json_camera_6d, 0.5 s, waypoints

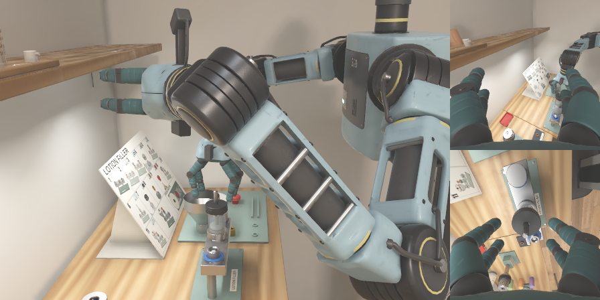R -24 98 968, -2 97 26, 95 10 -31, 67, tips 19 -42 131, 19 41 131, -19 42 131, -19 -42 131. L -96 -84 563, -42 -16 89, 91 -6 41, 112, tips 19 66 131, 19 -66 131, -19 -66 131, -19 66 131. Base. Camera 619, -3 -95 -30
{"right": {"position": [-0.024, 0.098, 0.968], "rotation": [0.323, -0.243, 0.915, 0.946, 0.098, -0.308], "gripper": 0.067, "thumb": [0.019, -0.042, 0.131], "index": [0.019, 0.041, 0.131], "middle": [-0.019, 0.042, 0.131], "ring": [-0.019, -0.042, 0.131]}, "left": {"position": [-0.096, -0.084, 0.563], "rotation": [0.011, -0.985, -0.173, 0.909, -0.062, 0.413], "gripper": 0.112, "thumb": [0.019, 0.066, 0.131], "index": [0.019, -0.066, 0.131], "middle": [-0.019, -0.066, 0.131], "ring": [-0.019, 0.066, 0.131]}, "base": [0.000, 0.000, 0.000]}

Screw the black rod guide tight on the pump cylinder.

{"right": {"position": [-0.024, 0.099, 0.969], "rotation": [-0.583, -0.222, 0.782, 0.812, -0.191, 0.551], "gripper": 0.067, "thumb": [0.019, -0.041, 0.131], "index": [0.019, 0.041, 0.131], "middle": [-0.019, 0.043, 0.131], "ring": [-0.019, -0.043, 0.131]}, "left": {"position": [-0.096, -0.084, 0.563], "rotation": [0.012, -0.985, -0.172, 0.909, -0.061, 0.413], "gripper": 0.112, "thumb": [0.019, 0.066, 0.131], "index": [0.019, -0.066, 0.131], "middle": [-0.019, -0.066, 0.131], "ring": [-0.019, 0.066, 0.131]}, "base": [0.000, 0.000, 0.000]}
